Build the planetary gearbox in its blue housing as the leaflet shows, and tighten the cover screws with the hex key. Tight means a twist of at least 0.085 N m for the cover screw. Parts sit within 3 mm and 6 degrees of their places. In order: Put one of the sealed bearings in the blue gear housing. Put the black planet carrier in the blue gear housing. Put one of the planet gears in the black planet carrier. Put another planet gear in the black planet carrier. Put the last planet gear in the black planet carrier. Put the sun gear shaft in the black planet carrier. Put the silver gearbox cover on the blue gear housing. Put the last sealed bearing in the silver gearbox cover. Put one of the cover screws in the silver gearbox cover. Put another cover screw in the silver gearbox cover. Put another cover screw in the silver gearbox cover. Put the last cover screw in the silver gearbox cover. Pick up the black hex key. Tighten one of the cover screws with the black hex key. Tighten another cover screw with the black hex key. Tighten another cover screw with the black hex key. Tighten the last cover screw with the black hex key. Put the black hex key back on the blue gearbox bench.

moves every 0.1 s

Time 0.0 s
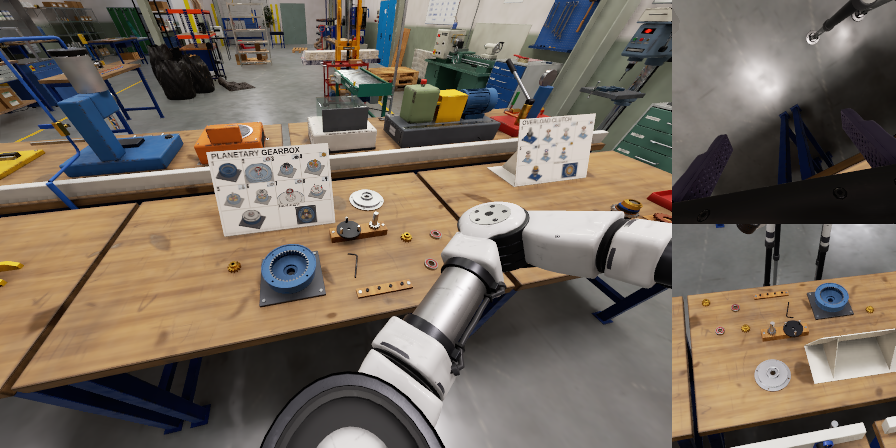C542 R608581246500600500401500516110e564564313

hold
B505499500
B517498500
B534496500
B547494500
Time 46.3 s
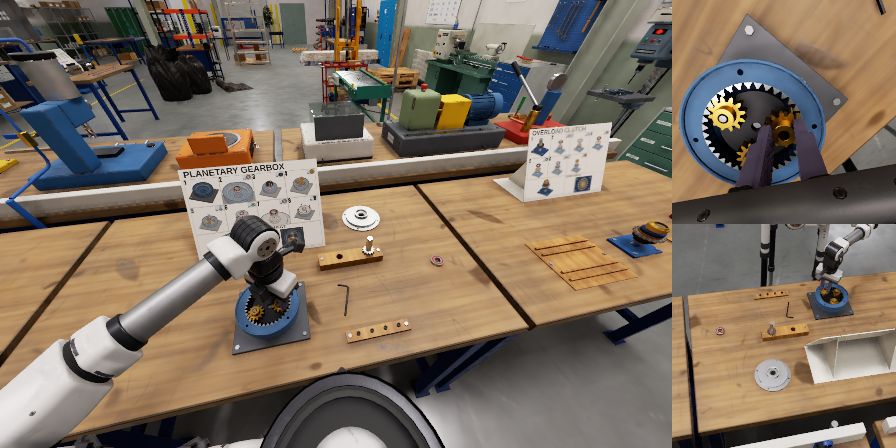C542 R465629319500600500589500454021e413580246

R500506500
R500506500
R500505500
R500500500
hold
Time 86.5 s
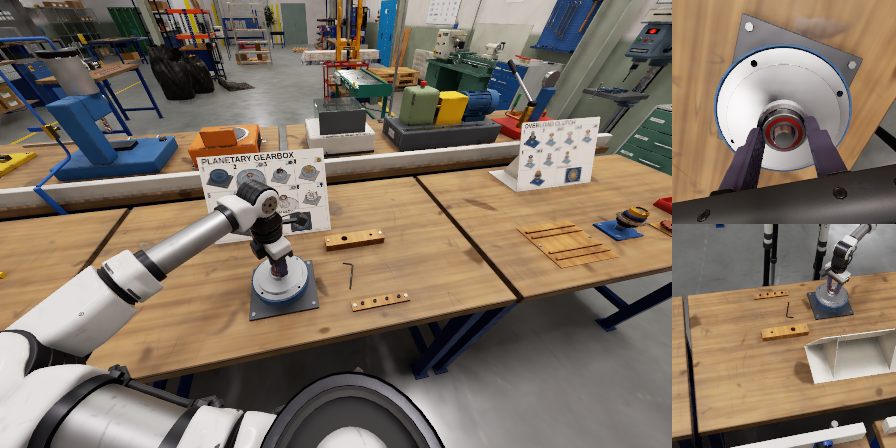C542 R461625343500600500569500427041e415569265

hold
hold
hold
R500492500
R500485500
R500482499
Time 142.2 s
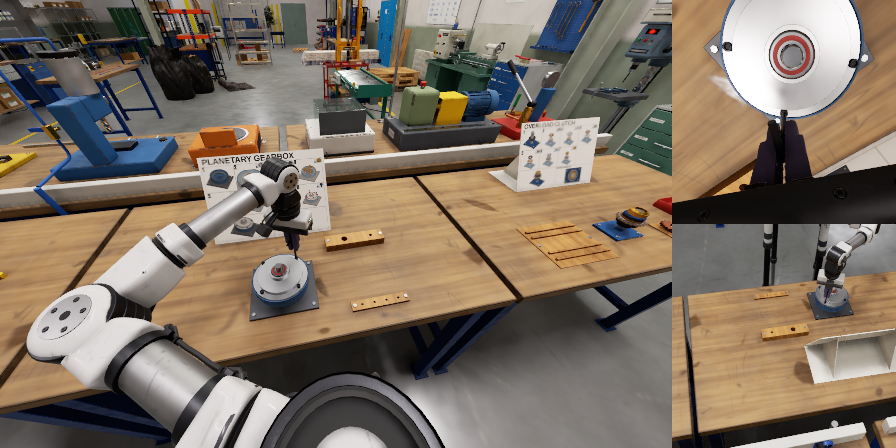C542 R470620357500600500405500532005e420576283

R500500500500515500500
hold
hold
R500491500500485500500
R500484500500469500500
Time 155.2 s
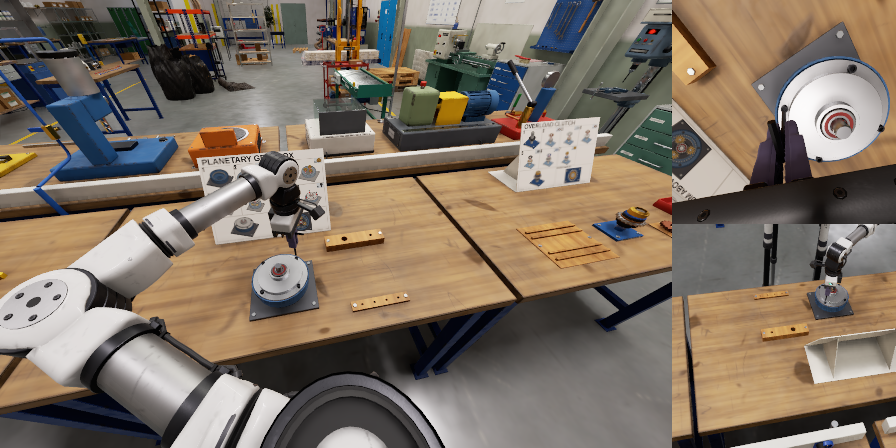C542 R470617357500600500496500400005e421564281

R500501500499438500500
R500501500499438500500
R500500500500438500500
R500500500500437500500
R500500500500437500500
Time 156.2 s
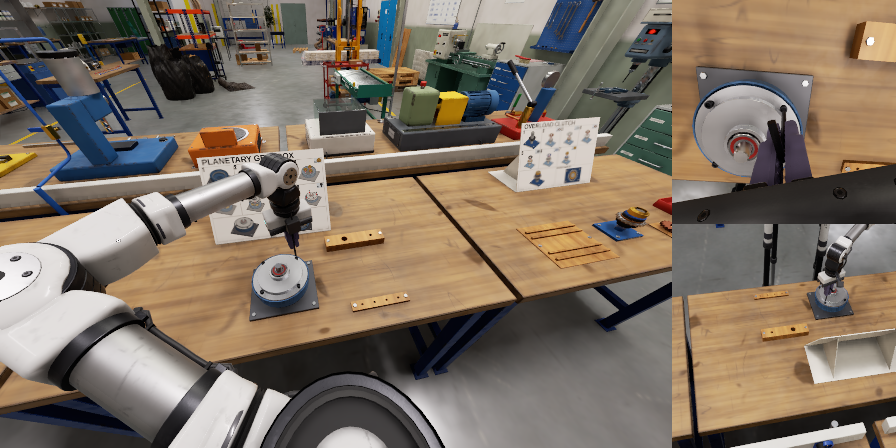C542 R470617357500600501581500558005e424551280

R500501500499437500500e500500501
R500501500499438500500
R500502500500441500500e499504501
R500506500500455501500e497510501
R500511500500472500500
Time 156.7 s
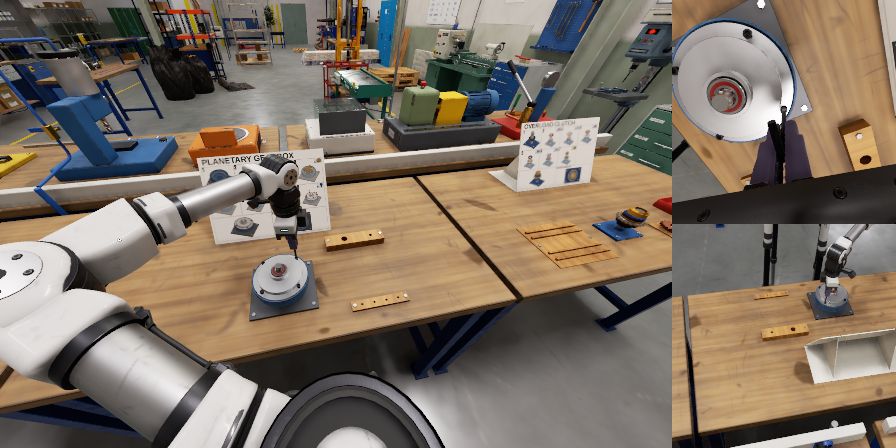C542 R470618357500600500492500600005e423552280

R500509500500487500500
hold
hold
R500501500
R500501500499504500500
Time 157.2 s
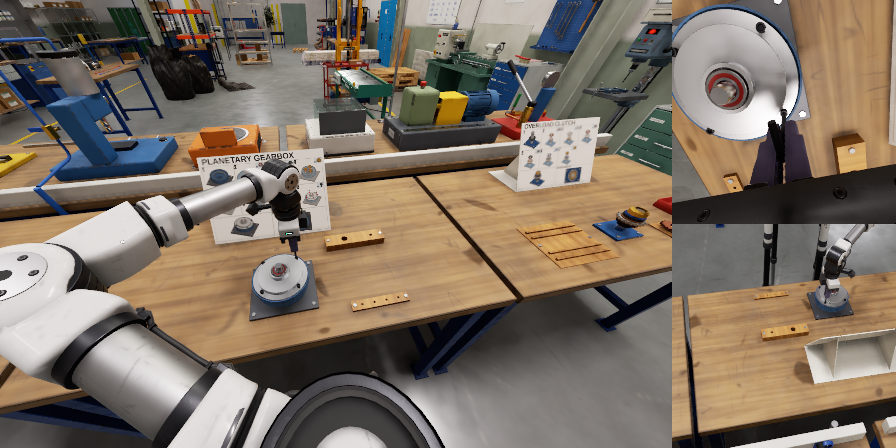C542 R470621357500600501481499598005e423552280

R500501500500524500500
R500501500500547500500
R500501500500560500500
R500501500500562500500
R500501500500562499500
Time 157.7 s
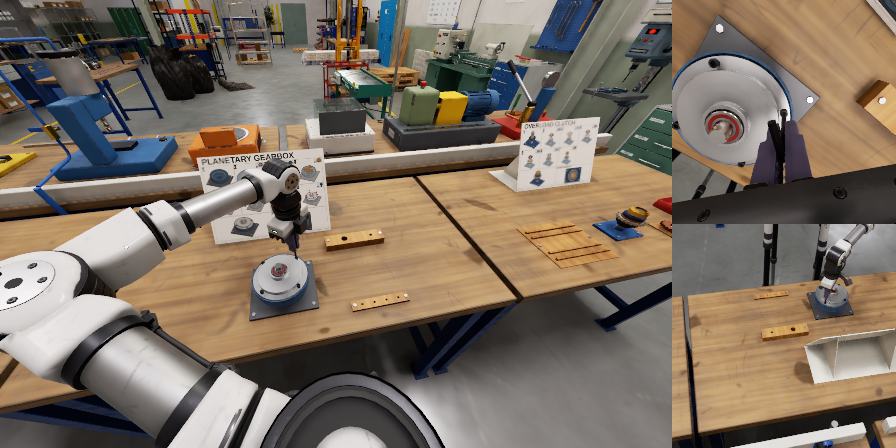C542 R470621357499600500555500584005e422557281

R500501500500562499500
R500501500501562499500e496517500
R500501500501562500500
R500501500501562500500
R500501500500562500500
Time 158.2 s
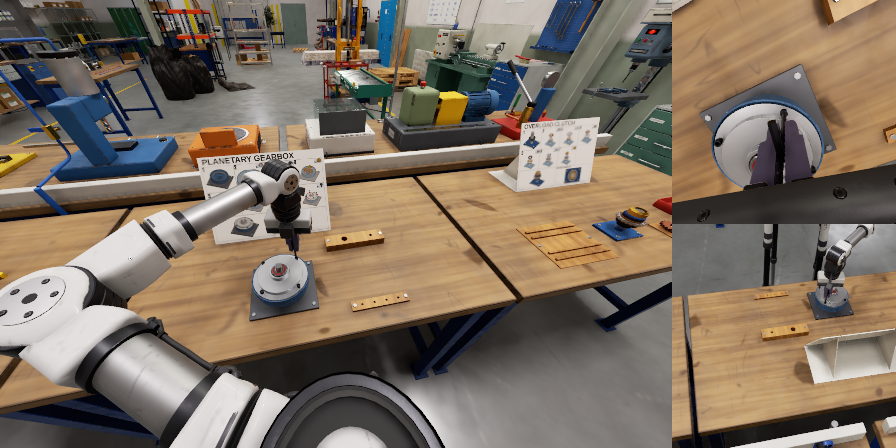C542 R470621357500600501599501488005e421564281

R500501500500562499500
R500501500500562499500
R500501500500562500500
R501501500500562500500
R501501500500562500500e499512502
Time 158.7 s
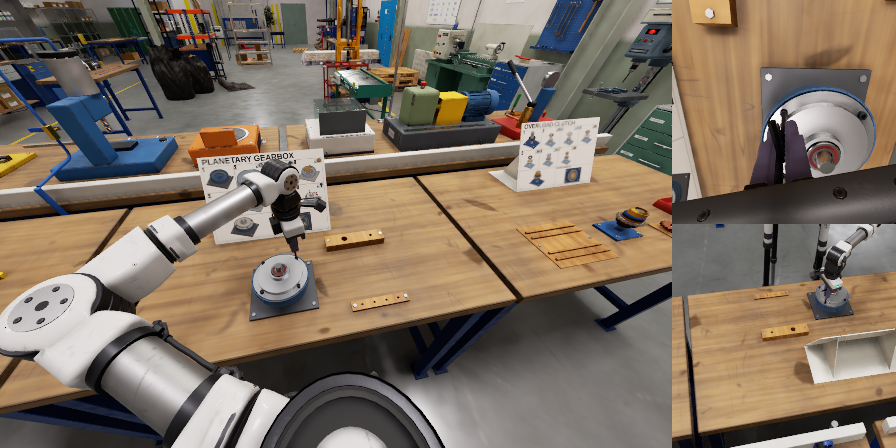C542 R470621357500600500533500406005e420568282

R500501500500562499500
R500501500500562499500
R501501500500562500500
R501501500500562500500
R501501500500562500500
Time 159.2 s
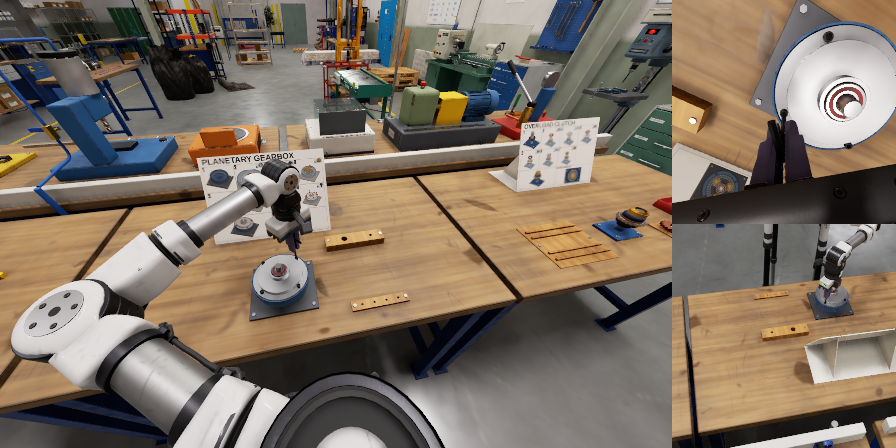C542 R470621357500600500430500428005e420572282

R500501500500562499500
R500501500500562500500
R500501500500562500500
R501501500500558500500e500507501
R500501500500537500500
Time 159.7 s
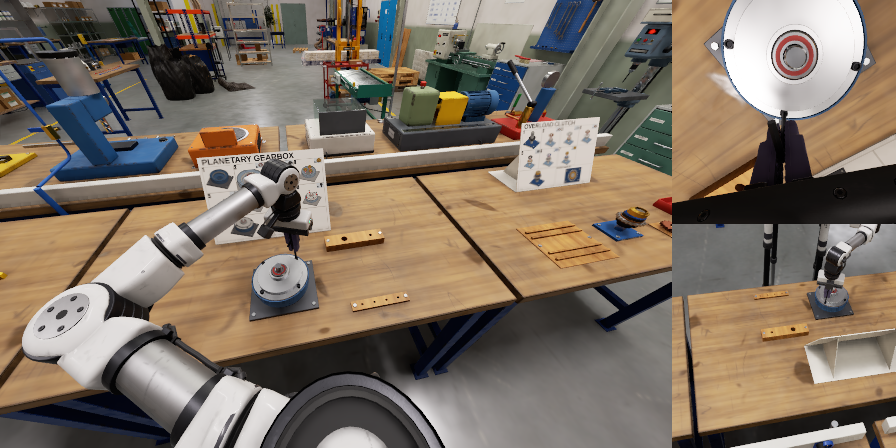C542 R470621357500600500404500529005e420575283

R500501500500515500500
hold
hold
R500492500500485500500
R500484500500469500500
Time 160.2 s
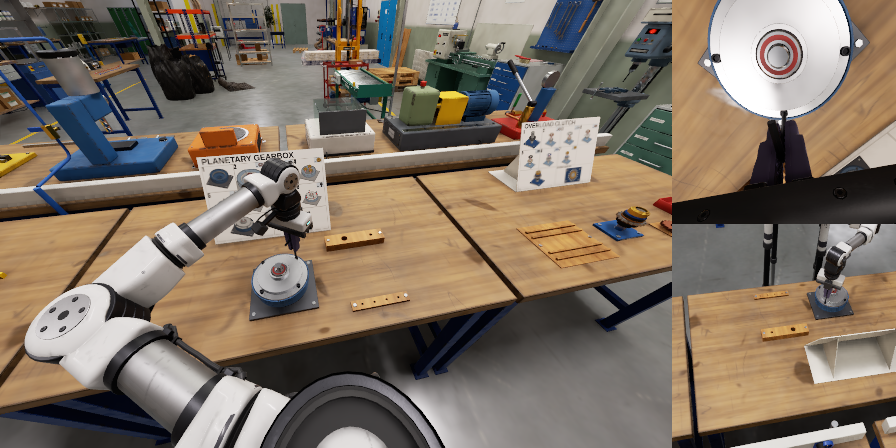C542 R470620357500600500406500535005e420575283

R500486500500453500500
R500495499500444500500
R500500500499439500500
R500500500499438499500
R500500500500438500500e500495499
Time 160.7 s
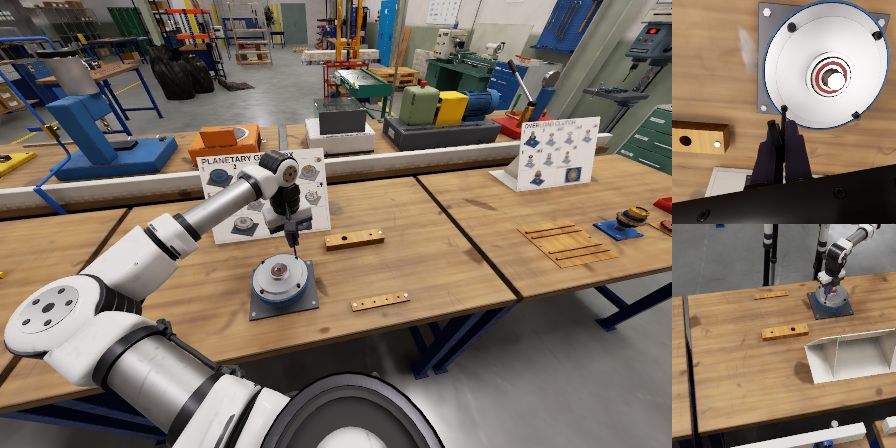C542 R470616357500600499419500442005e421569282

R500501500500438500500
R500501500500438500500
R500501500500437500500
R500500500500437500500
R500500500500438500500
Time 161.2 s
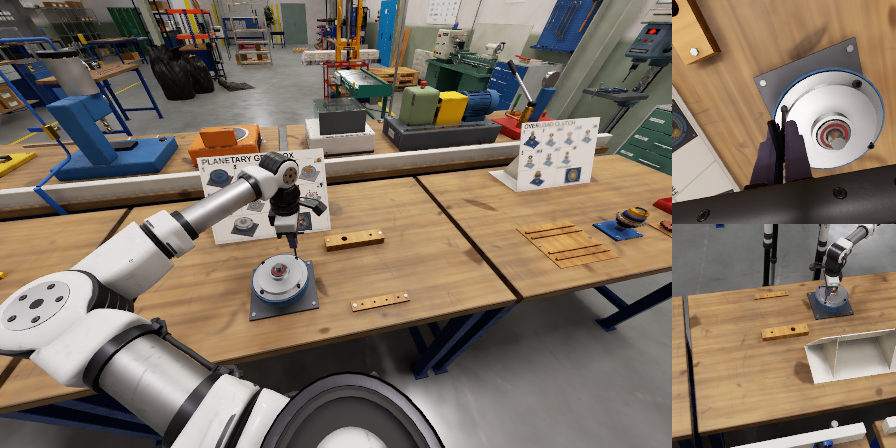C542 R470617357500600500517500401005e421565282

R500501500500438500500
R500501500500438500500
R500500500500437499500
R500500500500437499500
R500500499499438500500
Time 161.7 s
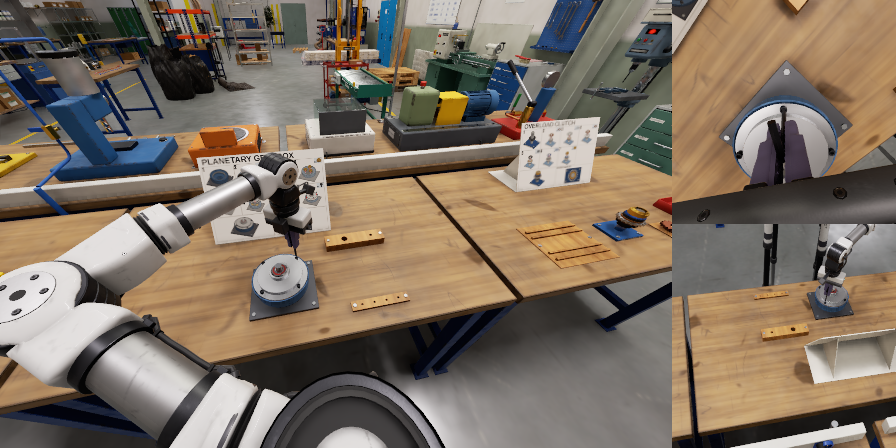C542 R470617357501600501596500472005e421559280

R500501500499438500500
R500501500500438500500
R500500500500438500500
R500500500499438500500
R500501500499437500500e505486500
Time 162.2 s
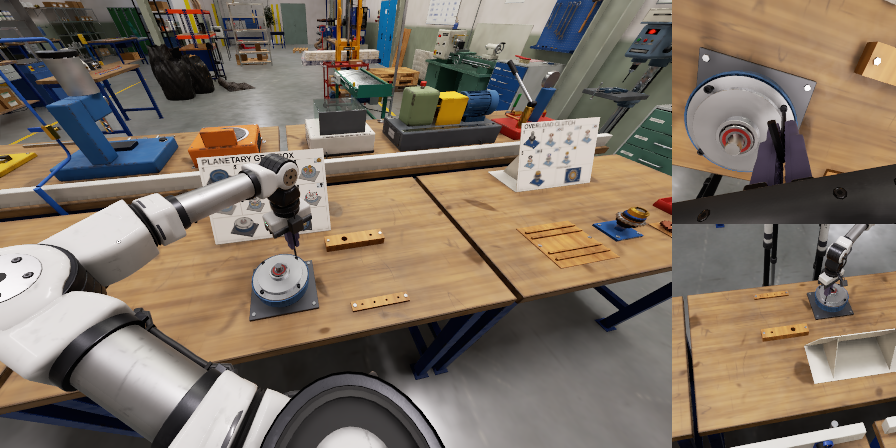C542 R470618357500600500567500574005e424551280

R500501500499437500500e501498501
R500501500500441500500e499503501
R500506500500455500500
R500511500500472500500
R501509500500487500500
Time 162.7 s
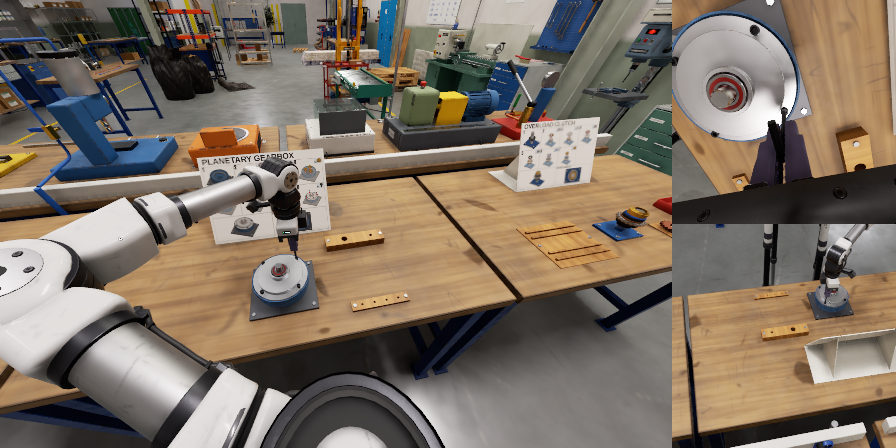C542 R470620357500600500486500599005e424550280

hold
hold
R500501500500524500500
R500501500500547500500
R500501500500558500500e495518501
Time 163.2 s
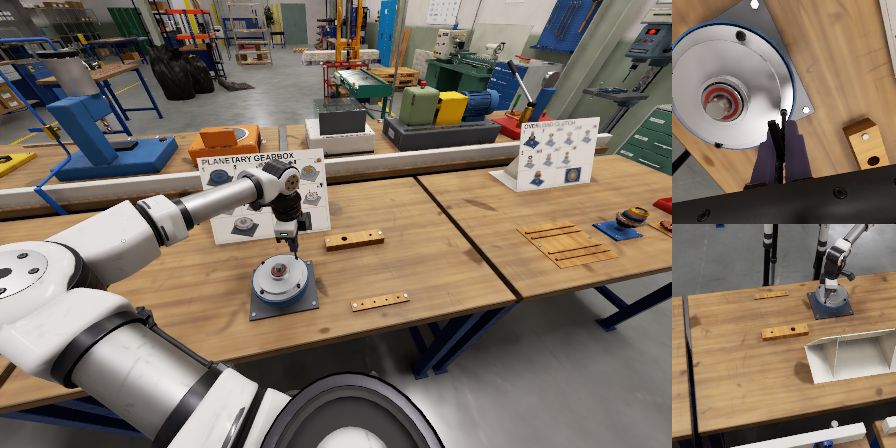C542 R470621357499600501514500599005e423552280

R500501500500559499500
R500501500500559499500
R500501500500559500500
R500501500500559500500
R500501500500559500500
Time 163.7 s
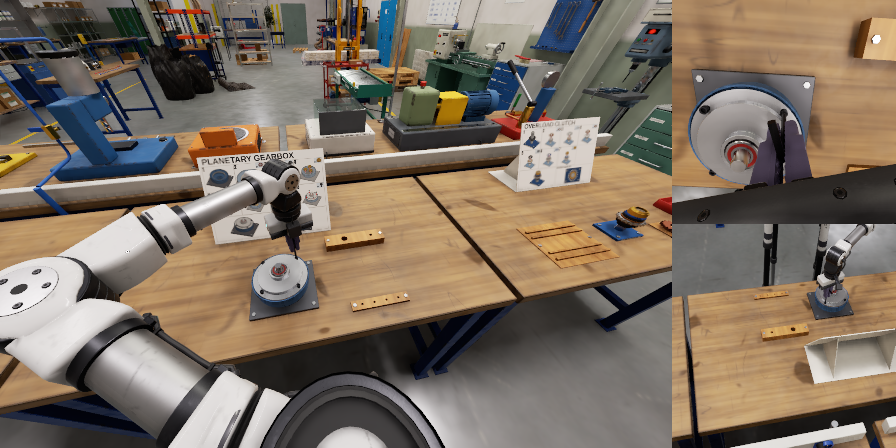C542 R470621357499600500593501537005e422559281

R500501500500559499500
R500501500500559499500
R500501500500559499500
R500501500501559500500
R501501500501559500500e498514501
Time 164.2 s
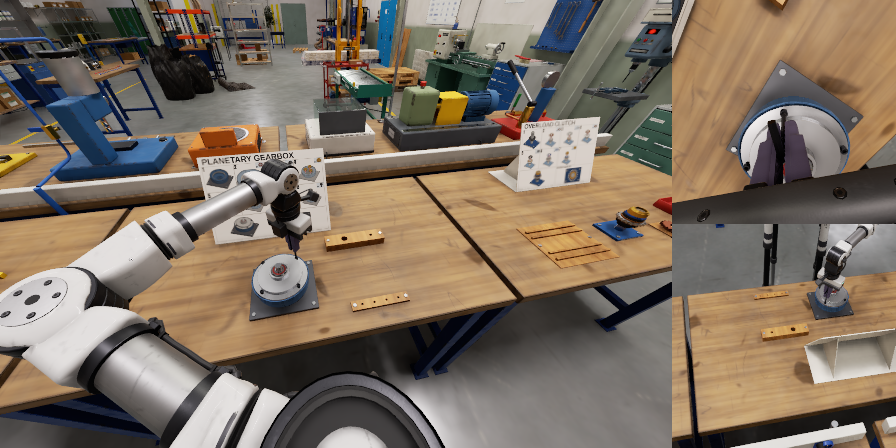C542 R470621357500600500578500438005e421564281

R501501500500559500500
R500501500500559499500
R500501500500558499500
R501501500500558499500
R501501500500559500500
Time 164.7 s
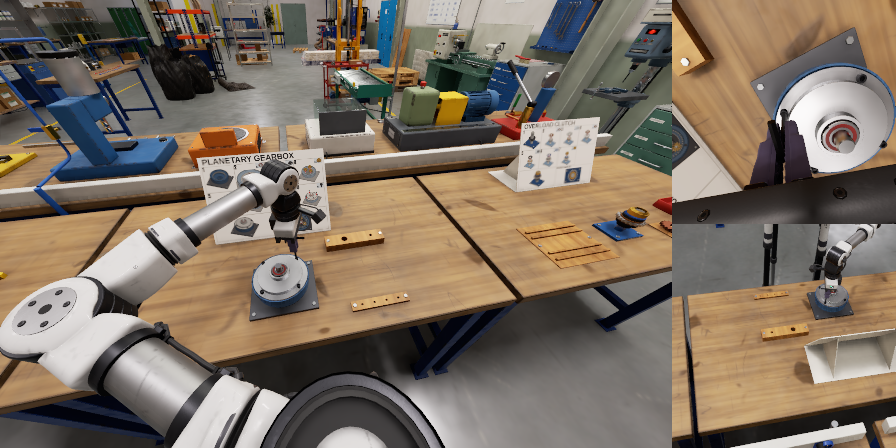C542 R470621357500600500485500401005e420570282

R501501500500559500500
R501501500500557500500
R501501500500550500500
R500501500500542499500
R500501500500537499500
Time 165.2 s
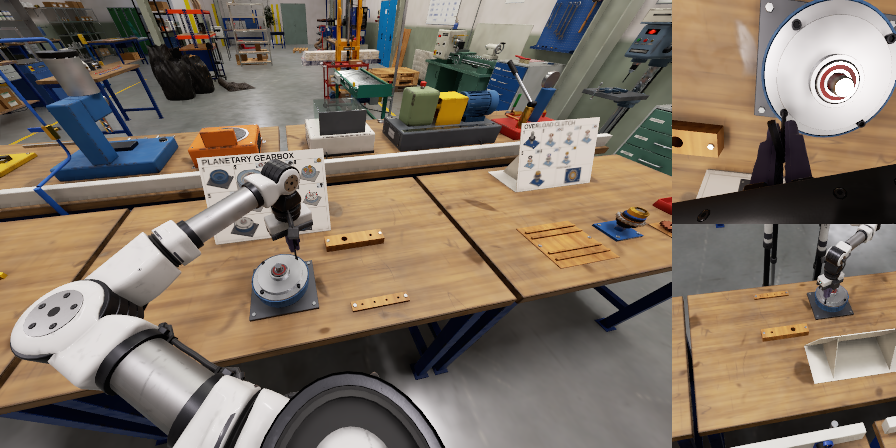C542 R470621357500600500412500453005e420572282

R500501500500534500500
R501501500500522500500
R501501500500509500500
hold
hold
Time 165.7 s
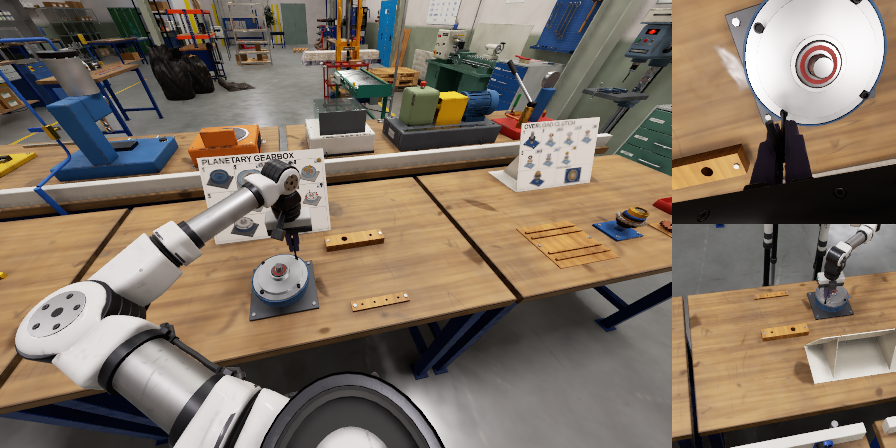C542 R470621357500600500401500484005e420573283

R500501500500493500500e500503500
R500500500500487500500
R500495500500489499500
R500488499500491499500
R500484497500475500500
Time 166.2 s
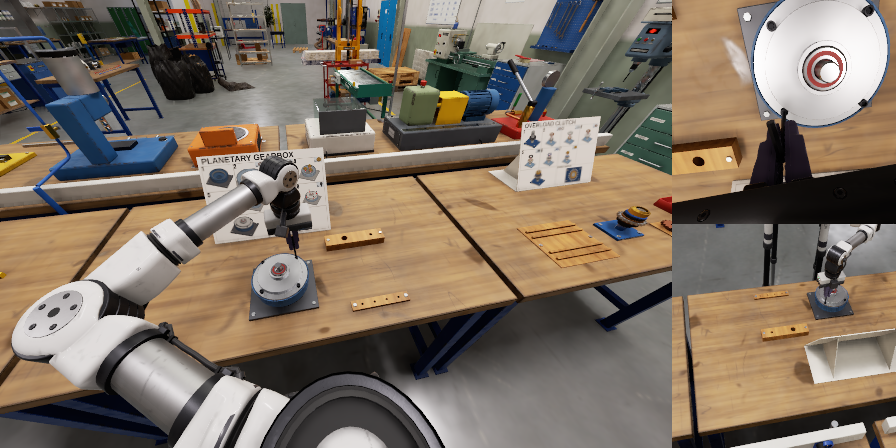C542 R470618357500600500405500470005e420572282

R499484494500455500500
R498486490499444500500
R498488487499443500500
R498491485499443500500
R498493484500442500500
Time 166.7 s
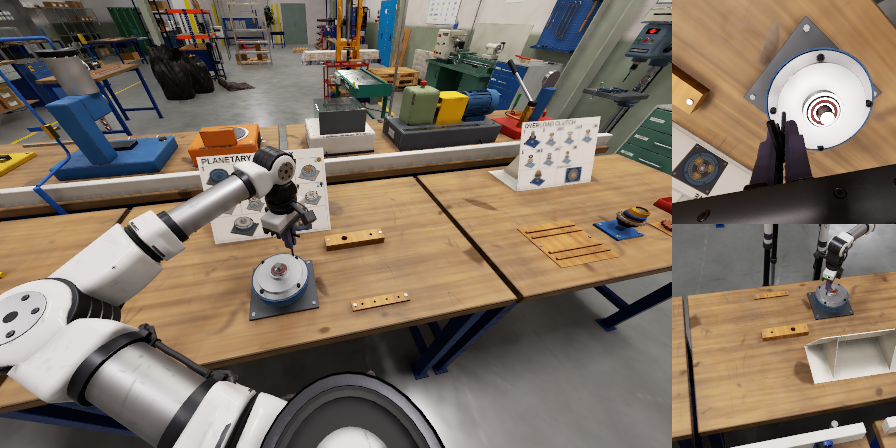C542 R470612352500600500466500406005e419564277

R497495483500442500500
R496496482500442500500
R495496483499442499500
R494495483499443499500
R493495484500443500500
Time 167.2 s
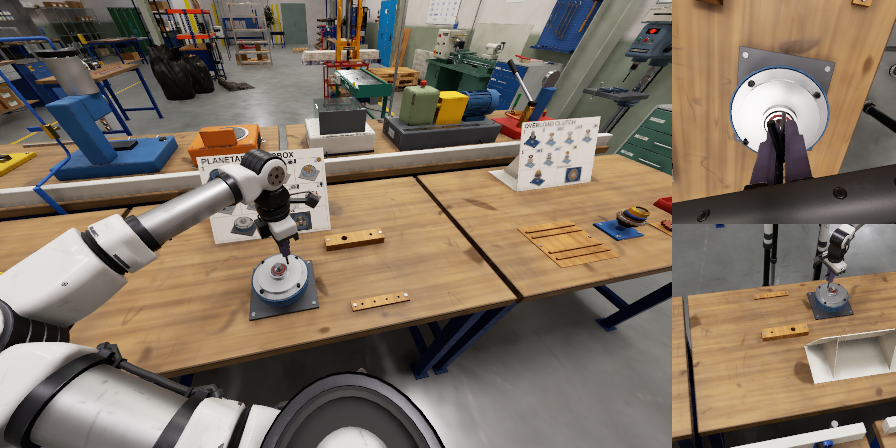C542 R467609343501600500564499423005e418555267

R492496485500442500500
R490496486499442500500e501482479
R488496487499442500500e500488480
R487496488499443500500e498498482
R486497489500443500500e499497481
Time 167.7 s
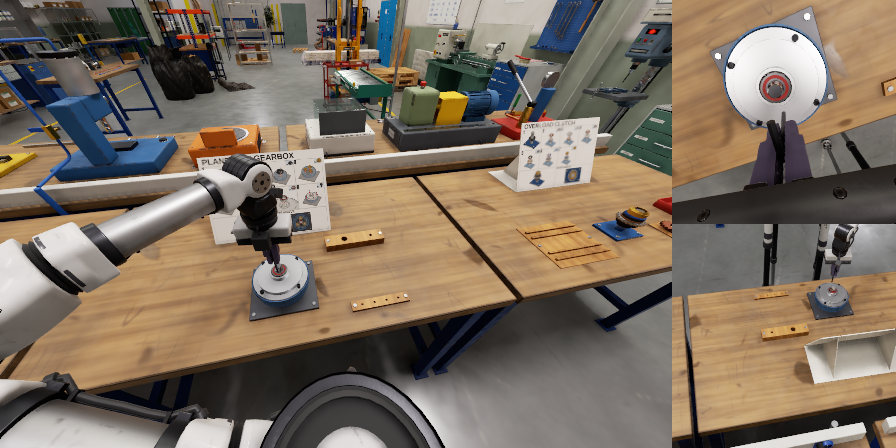C542 R462608335500600500599500516005e418549256

R485497490500442500500e498502483
R485499490499442500500e499499483
R486504491499443500500e500498485
R487508491499443501500e499502487
R491512493500442501500e499502490
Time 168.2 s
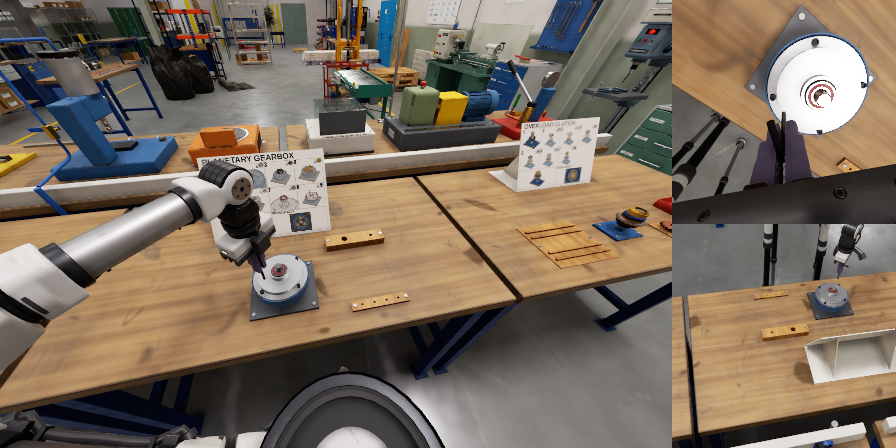C542 R455609330500600500537500593005e418549248

R494515496500443500500e500499493
R496518498500449500500e497508498
R498518499500457500500e497510500
R500513500500474500500
R500506500500490500500
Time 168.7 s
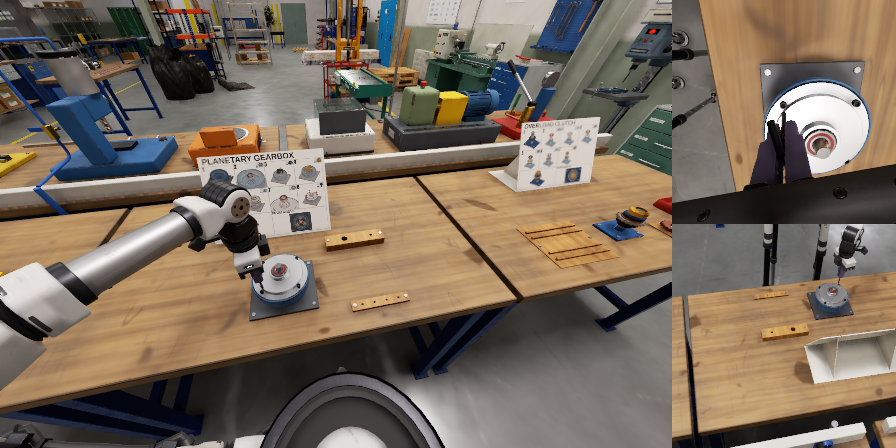C542 R453617329500600500459500591005e417551246

hold
hold
hold
R497502499
R495504498
R496505498
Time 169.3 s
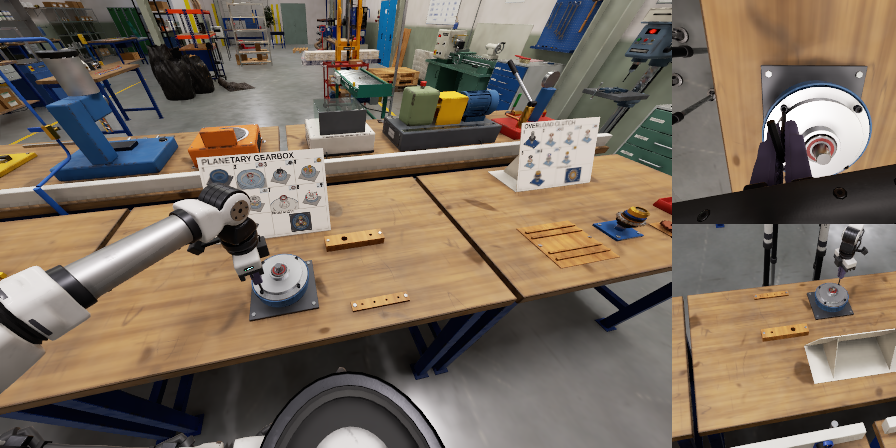C542 R452618329500600500457500591005e417552245

R498504499
R500504500
R500504500
hold
hold
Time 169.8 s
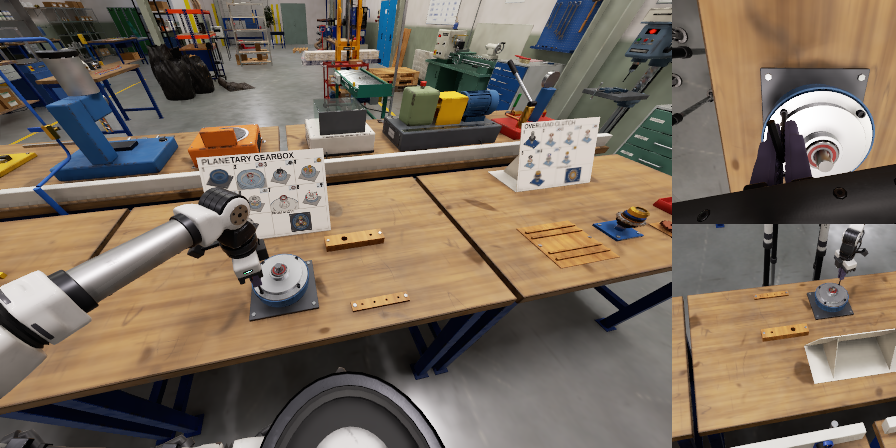C542 R451620328500600500458500591005e417553245

hold
R500500500500525500500
R500500500500550500500
R500500500500561500500
R500500500501562501500
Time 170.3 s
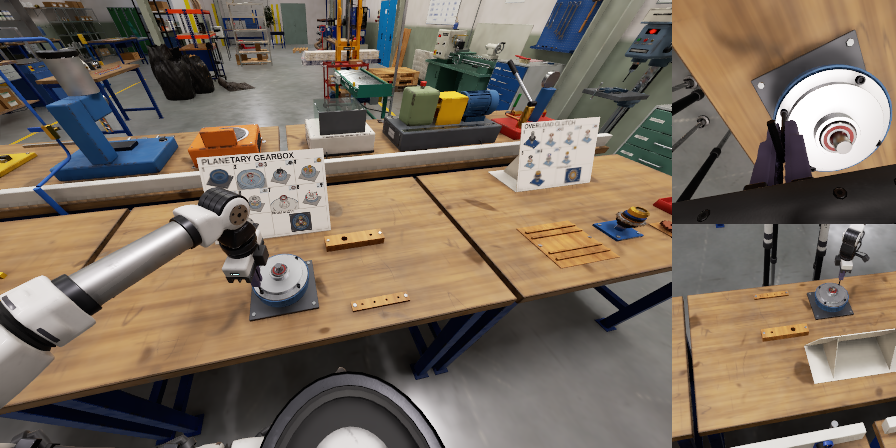C542 R451620328500600500512500599005e416557245

R500500500501562500500e496519501
R500500500500562500500
R500500500500562500500
R500500500501562500500
R500500500501562500500
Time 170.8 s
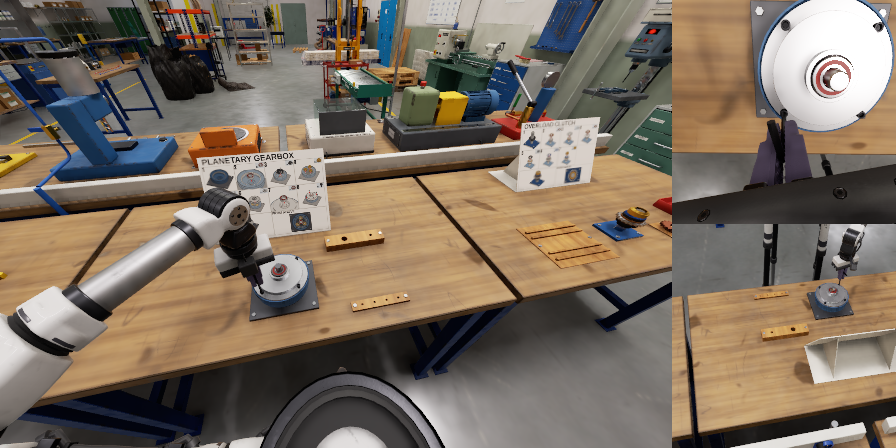C542 R451620328500600500594500533005e414565246

R500500500501562500500
R500500500500563500500e498515502
R500500500500563500500
R500500500500562500500
R500500500501562500500
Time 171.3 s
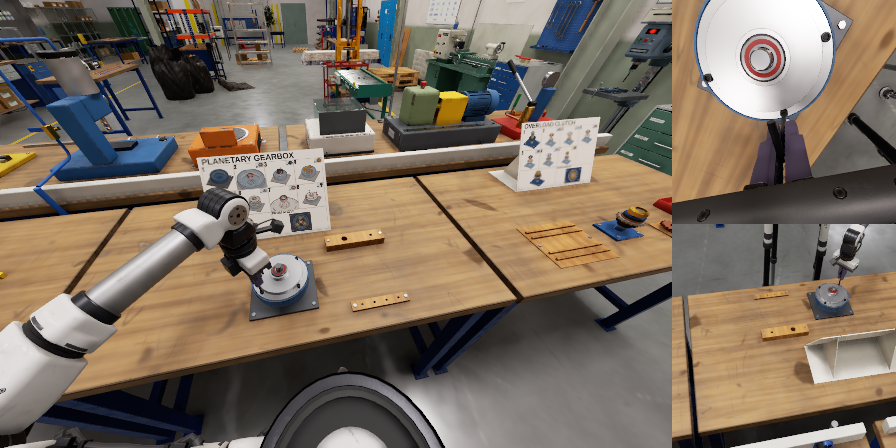C542 R451620328501600500571500430005e413572247

R500500500501563500500
R500500500500563500500
R500500500500562500500
R500500500500562500500e499494499
R500500500501562500500
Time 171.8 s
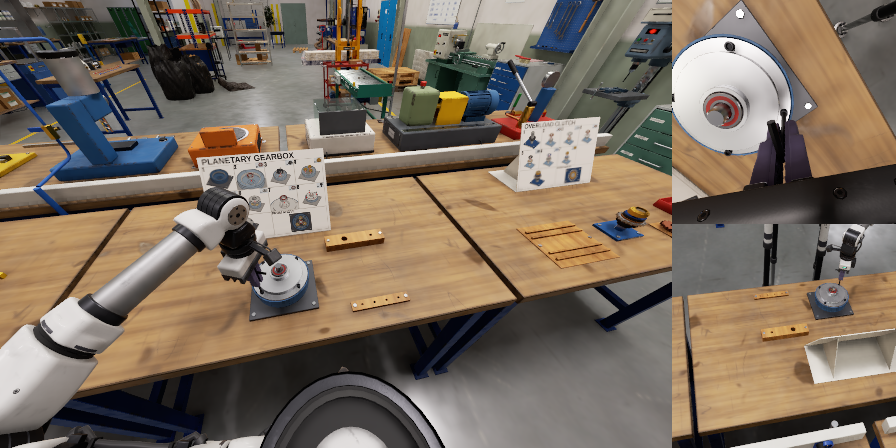C542 R451620328501600500468500405005e413575247

R500500500501562501500
R500500500500563501500
R500500500500563500500
R500500500500562500500
R500500500501558500500
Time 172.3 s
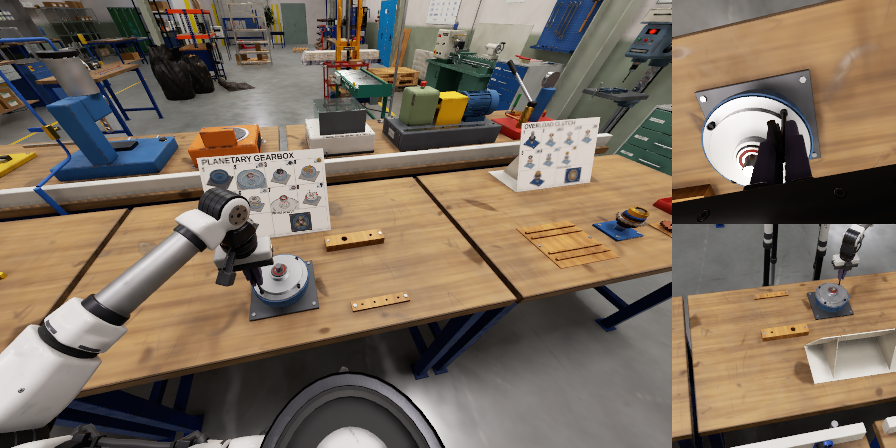C542 R451620328500600500401500488005e413577248

R500500500500538500500
R500500500500515500500
hold
hold
R499491500500486500500e500482497
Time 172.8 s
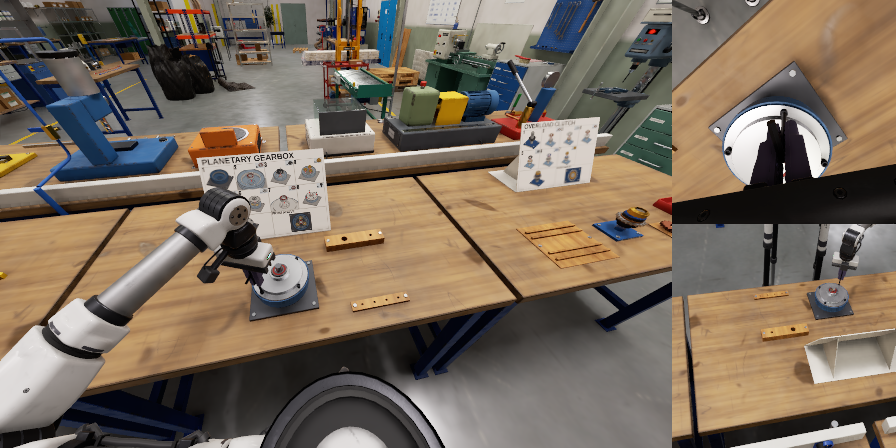C542 R451620328500600500402500521005e413578248

R499484500500470500500e502466496
R500486499500454500500e502468495
R500495499500444500500
R500500500500439500500
R500501500499438499500
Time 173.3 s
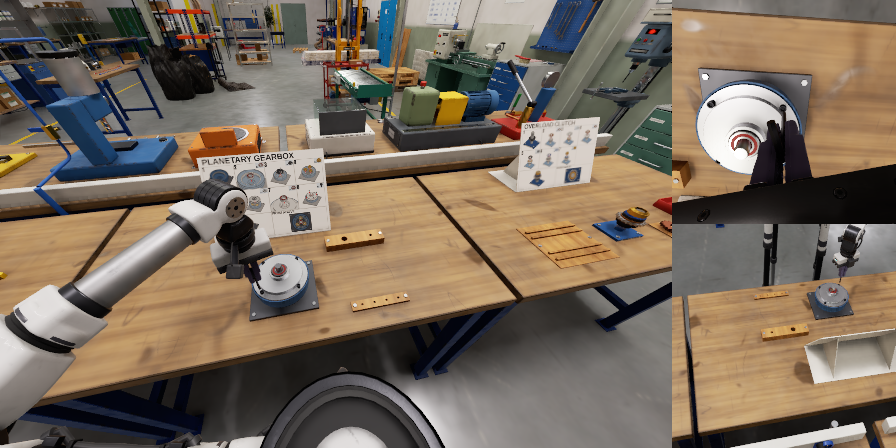C542 R451616328499600500418499443005e414566246

R500501500500438499500
R500501500500438500500
R500501500500438500500
R500500500500437499500e502488498
R500500500500437499500
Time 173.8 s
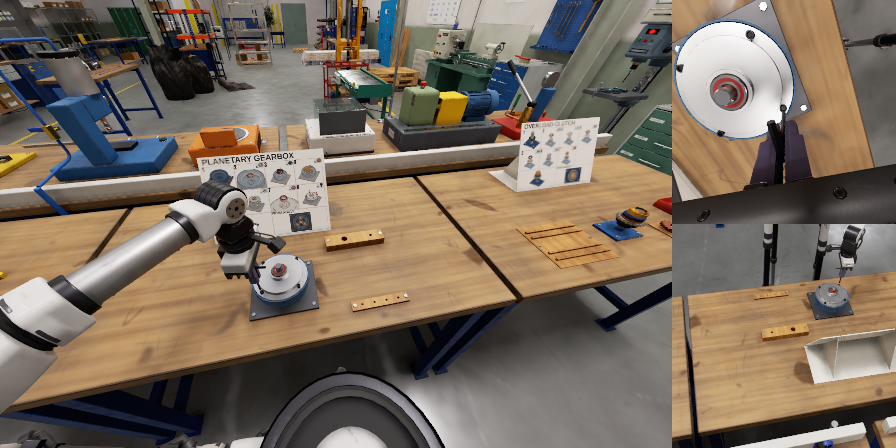C542 R451616328500600500515500401005e415558245

R500500500500438500500e503488499
R500501500499438500500
R500501500499438499500
R500500500500438500500
R500500500500438500500e504486499
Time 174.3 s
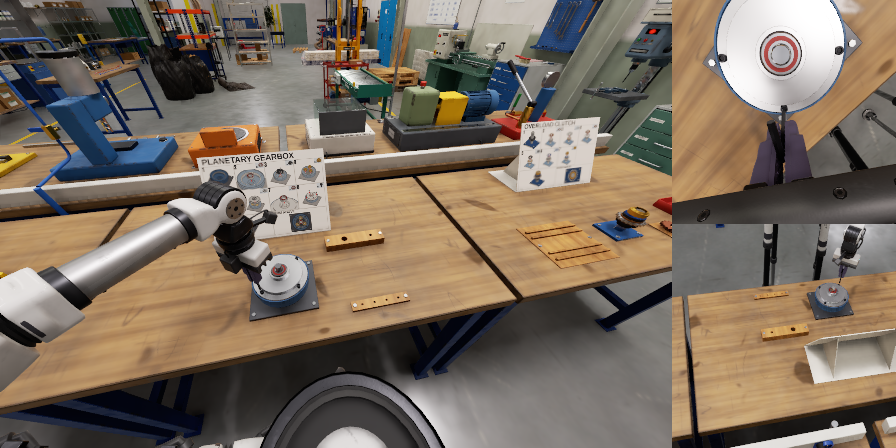C542 R451617328500600500595500470005e418550244

R501500500500438500500e500501500
R500501500500437500500e499504500
R500501500499437500500e501497501
R500501500499438500500e499500501
R500500500500438500500
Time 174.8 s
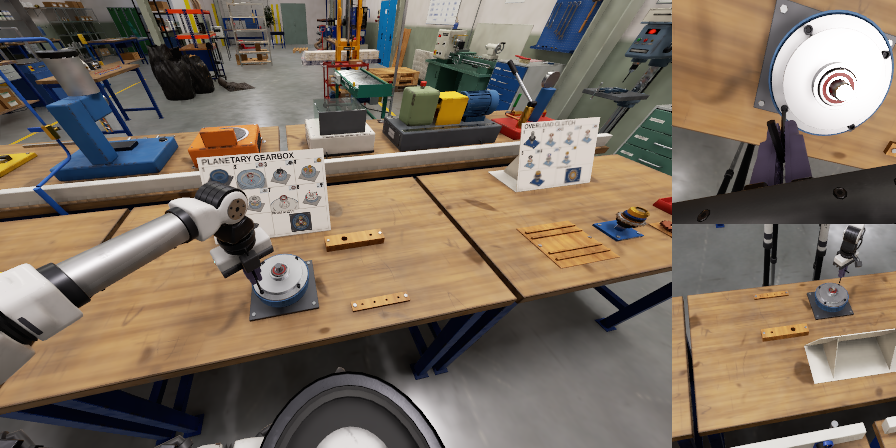C542 R451617328500600500569500573005e418550245

R500500500500438500500e499503500
R500500500500437500500e499502501
R501502500500440500500e499503502
R500507500499455500500e497508502
R500511500499473499500e496512502
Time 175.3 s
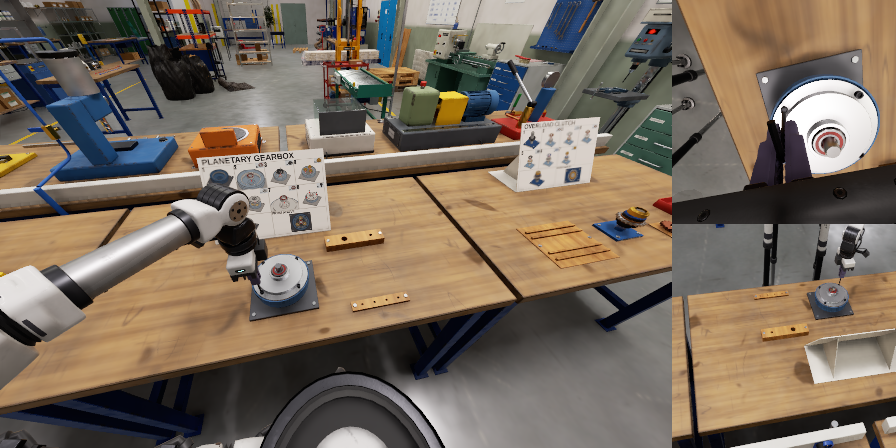C542 R451618328499600500474500596005e417551245

R500509500500487500500e498507501
hold
hold
hold
R500500500500525500500
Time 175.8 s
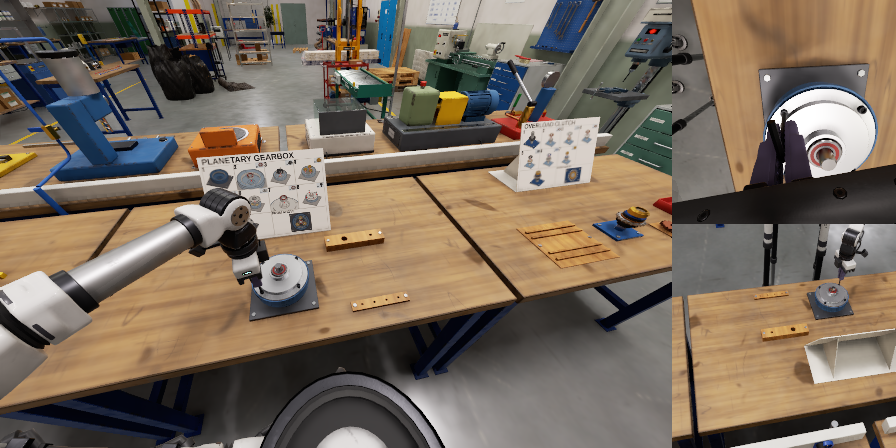C542 R451620328499600500463499593005e417553245

R500500500500550500500
R500500500500561500500
R500500500500562500500
R500500500500562500500
R500500500500562500500e495519500
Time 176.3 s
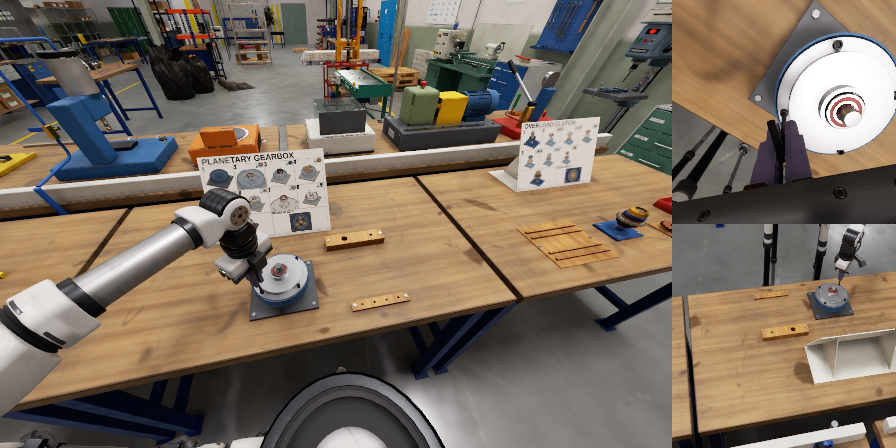C542 R451620328500600500558500581005e415560245

R500500500501562500500
R500500500501562500500
R500500500500562500500
R500500500500562500500
R500500500500563500500
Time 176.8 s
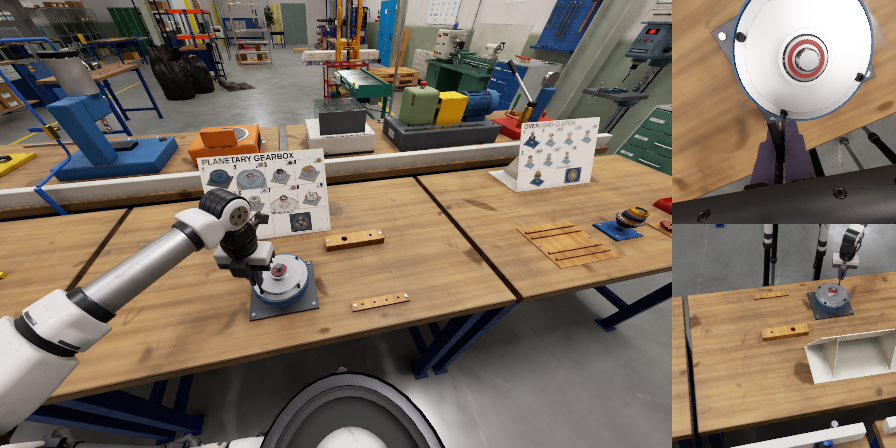C542 R451621328500600500599500484005e414568246

R500500500501563500500
R500500500500562500500
R499500500500562500500e499515503
R499500500500562500500
R500500500500562500500
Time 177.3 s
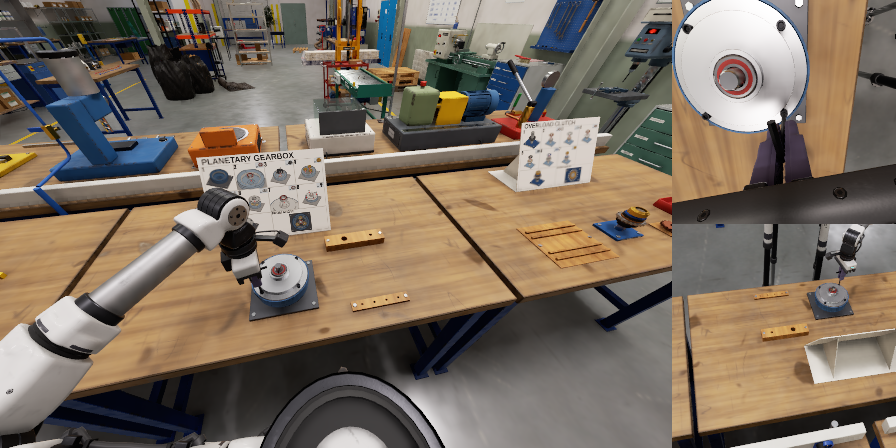C542 R451620328501600500528500404005e413574247

R500500500500562500500
R500500500501563500500e500497499
R500500500501563500500e500490498
R500500500501562501500
R500500500500562501500
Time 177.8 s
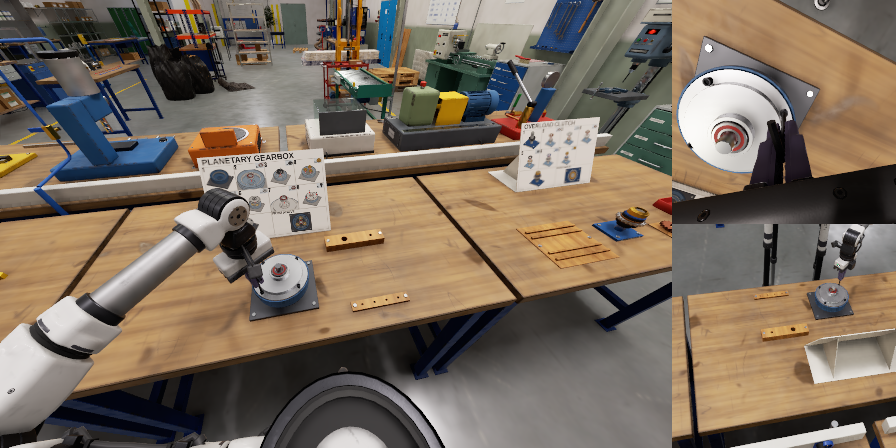C542 R451621328500600500426500432005e413574247

R500500500500562501500
R500500500500563500500
R500500500500559500500
R499500500500538500500
hold
